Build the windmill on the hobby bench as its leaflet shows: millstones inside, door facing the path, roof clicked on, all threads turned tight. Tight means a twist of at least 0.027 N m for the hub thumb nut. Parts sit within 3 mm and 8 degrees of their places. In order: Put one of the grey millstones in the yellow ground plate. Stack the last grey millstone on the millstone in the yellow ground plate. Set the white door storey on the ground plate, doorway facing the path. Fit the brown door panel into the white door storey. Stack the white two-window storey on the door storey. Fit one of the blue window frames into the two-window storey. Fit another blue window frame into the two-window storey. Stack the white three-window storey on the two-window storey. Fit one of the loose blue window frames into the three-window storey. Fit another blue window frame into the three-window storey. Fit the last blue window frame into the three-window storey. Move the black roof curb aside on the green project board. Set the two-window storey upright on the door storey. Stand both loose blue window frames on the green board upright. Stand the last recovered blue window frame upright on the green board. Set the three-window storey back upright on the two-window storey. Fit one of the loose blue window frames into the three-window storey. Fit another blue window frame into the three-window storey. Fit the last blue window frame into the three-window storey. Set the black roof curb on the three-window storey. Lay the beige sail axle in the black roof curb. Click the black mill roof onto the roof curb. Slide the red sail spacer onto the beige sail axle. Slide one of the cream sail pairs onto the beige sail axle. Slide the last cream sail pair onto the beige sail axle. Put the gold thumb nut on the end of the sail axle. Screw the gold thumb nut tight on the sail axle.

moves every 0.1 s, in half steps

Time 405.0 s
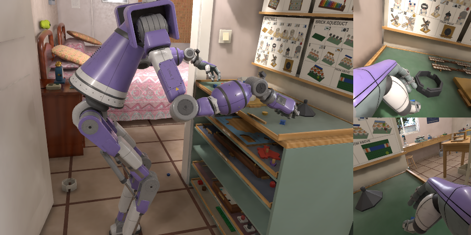C520 R620593532534570562588500453033t515522625i523570626m506571625r490540566e512582493 L565592675537571440415500447029t514475625i524431626m506433625r490460566e454569674

Lt500528501i496471501m499523469
Lt500532498i493470497m500519458
Lt501524496i494480495m501509465
Lm501503483
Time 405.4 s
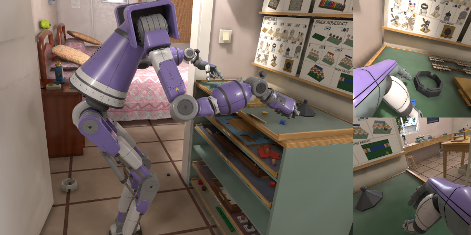C520 R620593532534570562588500453033t515522625i523570626m506571625r490540566e512582493 L565592675537571440415500447061t514504625i518400626m505456587r490460566e454569674

Lm501501494
Lm500500497
Lm500499497
Ri501501500
Rt500496500i500507501m500495497
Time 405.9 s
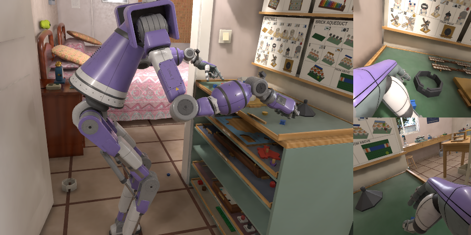C520 R620593532534570562588500453033t515522625i523570626m506571625r490540566e512582493 L565592675537571440415500447070t515512623i516399625m506456574r490460566e454569674

Rt499485501i497518502m499482485
Rt500473500i495526500m499473465
Rt500471498i493526497m500480461
Rt500479497i494518496m501491466
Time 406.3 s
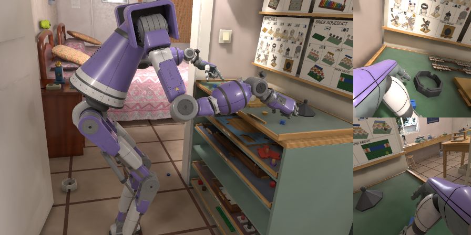C520 R620593532534570562588500453057t515498625i519596626m505545593r490540566e512582493 L565592675537571440415500447070t515512623i516399625m506456574r490460566e454569674

Rm501498485
Rt500496499m501498493
Rm500500497
hold
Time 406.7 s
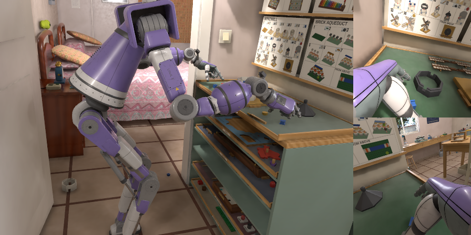C520 R620593532534570562588500453071t515488623i515605624m506543575r490540566e512582493 L565592675537571440415500447070t515512623i516399625m506456574r490460566e454569674

Rm500501498
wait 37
R500504500t500504501i500490502 L500504500t500490502i500504501
R500508498t500509502i500485502 L500508500t500484502i500510501
R500510498t500511501i500484501 L500510500t500484501i500510500
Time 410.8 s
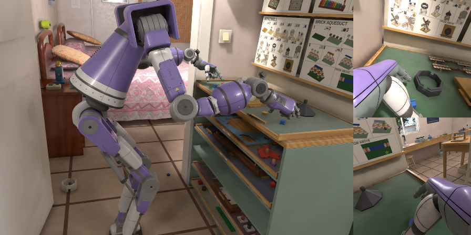C520 R620594532534570562588500453063t515492624i515596626m506544574r490540566e512582493 L565593675537571440415500447059t515504624i516403627m506456574r490460566e454569673

R498510498t500513500i500488500 L500510500t500488500
R498510500t500510500i500489500 L500510500t499490500i499507499
R498510498t500510500i500488500 L498510500t499487500i499511500
R500510498t500512500i500488500 L498510502t500487500i500512500
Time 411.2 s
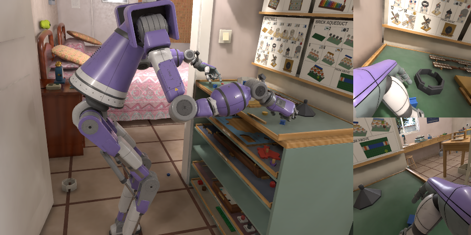C520 R620596532534570563588500453042t515506625i515581626m506544574r490540566e511582493 L565595675537571440415500447039t515489625i515415626m506456574r490460566e454569673

R500510498500502500500t500511500i500490500 L500510502500500498500t500490500i500511500
R498510500t500510500i500495500 L500512500t500491500i500512500
R498510498t500509500i500497500 L500512500t500502500i500502500
R500510498t500501499i500495499r500500499 L500510500t501496499i501507499m500500499r500499499
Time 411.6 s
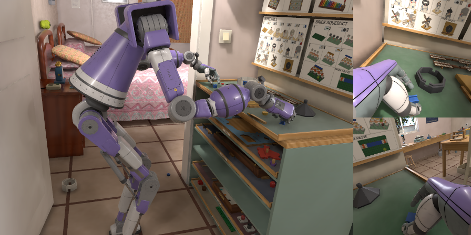C520 R619598531534570562588500452025t515518625i515572626m506544574r490540566e510583494 L565598675538570440415501448021t515478625i515428626m506457574r490460566e454570672

R500512498t501504499i501491498m500500497r500500498 L500510500t500498500i500505500m500500501r500500501
R498514500t500503500i499500500m500500501r500501500 L500514500t500496500m500500501r500500501
R498514500t500504500i500499500m500500501 L500516500t500499500i499500500m500500501
R500516500t500500501i499505501r500500501 L498516500t500495499i500505499m500500499r500500499
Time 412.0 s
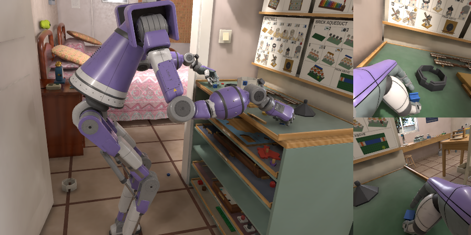C520 R619601531534570562588500452019t515522624i515569625m506543574r490540566e509583494 L565600675538570440415501447017t515476624i515432626m506457575r490460566e454571671

R500516502t500501500 L498516500t500498500i500501500m500500499r500499500
R500510502 L500510500r500499500
R500504500 Lr500500501
Li500499500
hold
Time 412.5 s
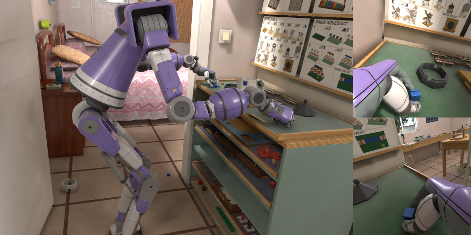C520 R619602531534570562588499452020t516522624i515571625m506544574r490540566e509584494 L565602675538570440415501448015t515474624i515433626m506457574r490460566e454572671

R500504500498500502500 L500500500502500502500
R502502502487500508500t498501500 L502498498511500508500
R503498505473500514500 L503494496524500514500
R505496507464500520500e544480505 L505492495533502520500
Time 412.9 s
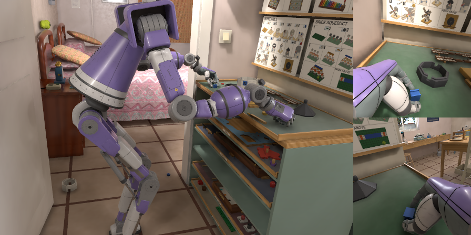C520 R619602531531577556588499452020t516523624i515571625m506544574r490540566e512583495 L565602675534577446415500448015t515474624i515432626m506457574r490460567e455570672

R505496507460500522500 L505492493537502522500
R505494507458500523500t497500500 L505492493538500525500
R505494507458500523500 L505494493538500525500
R505496509458500521500 L505494493538500525500
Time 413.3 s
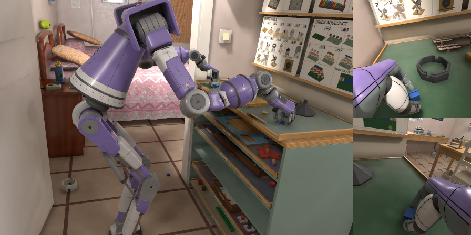C520 R620602532517594531588500452019t514523624i515571625m506544574r490540566e523577498 L565601674519593469415500448015t515474624i515432626m506457574r490460567e460567674

R505496509458500521500t499500500 L506496491538500525500
R505496509458500521500t501500500 L505496493538500525500
R505498509458500523500 L506498491538500525500
R504500511458500523500 L505500493538500525500
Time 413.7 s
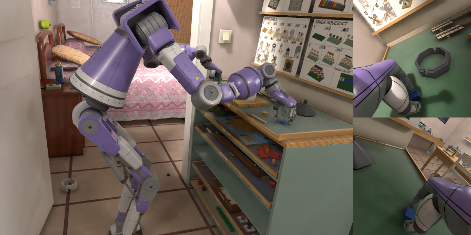C520 R620602532501600501588500452019t514523624i515571625m506544574r490540566e534571506 L566601674503600496415500448015t515474624i515432626m506457574r490460567e470566673

R506500511460500522500 L506502491538500525500
R507502509458500521500 L505502493540500525500
R505504509458498521500 L506504491540502525500
R505506509460498522500 L505506493538502525500
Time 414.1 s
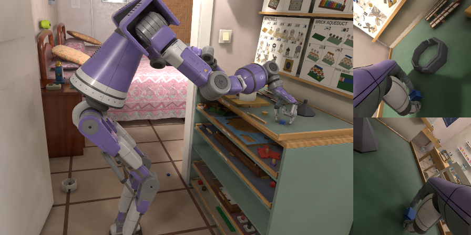C520 R621602533485595472588500452019t515523624i515571625m506544574r490540566e542564518 L566601673486596524414500448015t515474624i515432626m506457574r490460567e480566669

R505506509460500522500 L503506492539500523500
R503508509462500520500t501499500 L503506492535500522500
R501508506467500517500 L503506492529500519500
R502506502480500511500 L503504496516500511500
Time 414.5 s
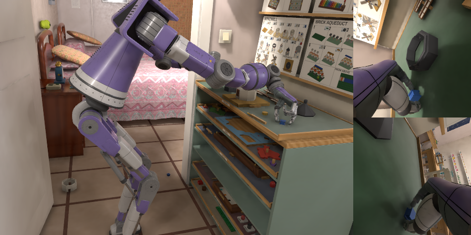C520 R621602534472581448588500452019t514523624i515571625m506544574r490540566e548555532 L566602673472584547414500448015t515474624i515432626m506457574r490460567e488566664

R500504500i500499500
L500500500502500500500
hold
hold
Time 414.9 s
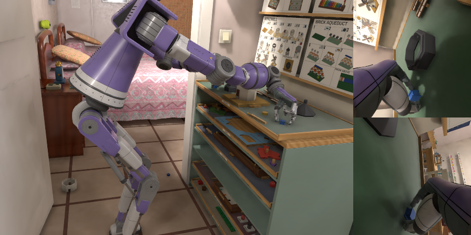C520 R621603534471579446588500452019t515523624i515571625m506544574r490540566e548554535 L566602673471582550414501448015t515474624i515432626m506457574r490460567e489566664

Rt501502500i500497500 Lt500497500i500503500
Rt500505500i500495500 Lt500495500i500505500
Ri500494500 Lt500495500i500505500
Rt501505500i501494500 Lt500495500i500506500
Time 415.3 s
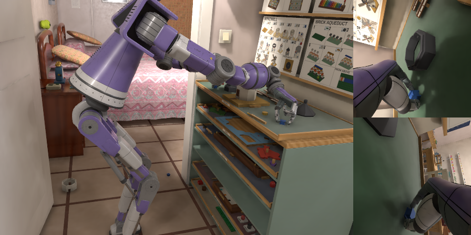C520 R621603534471579446588500452014t514527624i515568626m506544574r490540566e548554535 L566602673471582549414501448008t515470624i515437626m506457574r490460567e489566664

Rt501504500i501493500 Lt500496500i500506500
Rt501504500i501493499 Lt500496500i501506500
Rt500504500i501492499 Lt500495500i501506500
Rt500504500i501492499 Lt500496499i501505499r500500499
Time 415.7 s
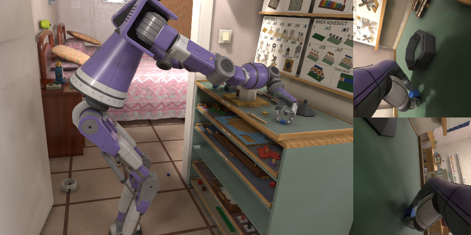C520 R621602534471579446588500452008t515530624i515562626m506544574r490540566e548554535 L566602673471582549414501448004t515467625i516441627m506457574r490460567e489566664

Rt501504500 Lt500492497i501509496m500500498r500500497
Rt501503499i501496499m500500499 Lt501490496i502511495m500500497
Rt501507498i501492497m500500497r500500498 Li501509496m500500497r500500497
Rt501509497i502490496r500500497 Lt502487497i502511497m500500497r500500497
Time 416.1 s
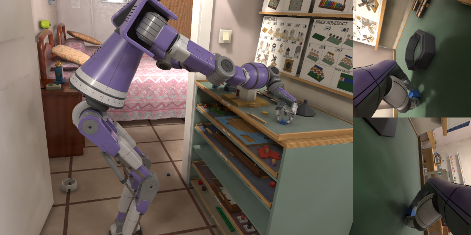C520 R621602533471579446588500452006t515531624i515561625m506544573r490540565e548554535 L566602673471582549414501448003t515467624i516442625m506456571r490460563e489566664

R500502500m500500497 L500498500498500500500m500500497r500500497
R500492500506500499500t501510497i502490497m500500497r500500497 L500488500494500497500m500500497r500500497
R498482500513498496500m500500497r500500497 L500480502489500494500
R497480495526496490500t501509498i501492498m500500497 L497478504480498485500t501489497m500500497r500499497e478492523
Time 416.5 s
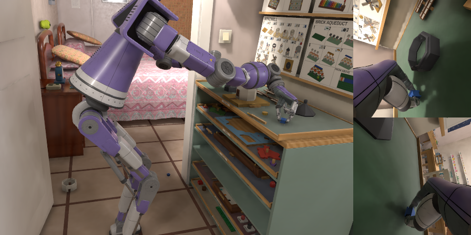C520 R621600534473582450588501453005t515532624i516560625m506544569r490540561e548555532 L566599673473585545414500448002t515466625i516441626m506456568r490460560e488566665

R497484491537496486500t501507498i501493498m500500497r500500497 L495484503469496477500
R498486489543494485500t501508498i501492498m500500497 L495488505462496473500
R498488489545494483500t501509497i501491497m500500497r500501497 L495492505460498473500m500500497r500499498
R496492489545494483500t501510497i501490497m500500497e469530430 L495494505460498471500
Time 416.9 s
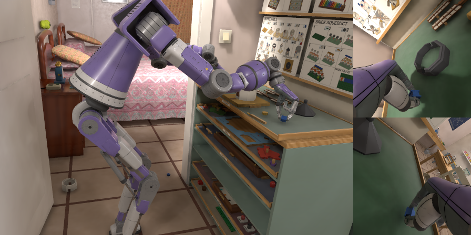C520 R621598533485596477591504458005t515532624i516560625m507544566r490541558e543563517 L566598673490598520416502446002t515466625i516441626m507456565r490458557e480566670

R496494489545494483500m500500497r500501498 L493494505460496471500
R496494489545494485500m500501498r500501499 L493496507462496473500m500499499r500499499
R497498491545494485500r500501499 L495500507462496473500
R497498491545494483500 L495500505460498471500
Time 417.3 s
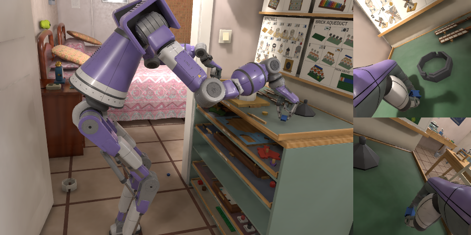C520 R620597532498600509593506464005t515532624i516560625m507545563r490542556e535569505 L566597673509599491418503443003t515466625i516441626m507455563r490457556e469567673

R498502489545494483500r500501499 L493502505460498471500
R498502489545494483500 L493504505460496471500
R498504489545494483500t501508498i501492498 L495506505460496471500
R497506491545494483500t501507498i501493498 L495508505460496471500
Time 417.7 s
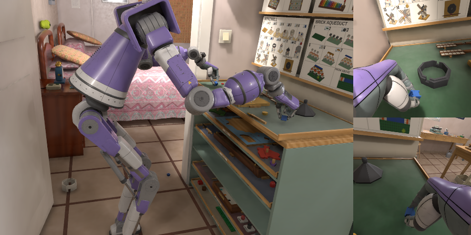C520 R620597532508591540595505470005t515532624i516560625m507545563r490543556e526575497 L565597673529589464420503441003t515466625i516441626m507455563r490457556e458569673

R497508491545494483500t501506499i501494498m500500501r500500501 L495510505462496473500
R497510491545494483500t501505499i501495498r500500502 L495512503462496473500
R497512491545494485500t501506499i501494498m500499502 L495512503462498471500t502489496
R499514494541496484500t501508498i501493498 L495514503464498474500
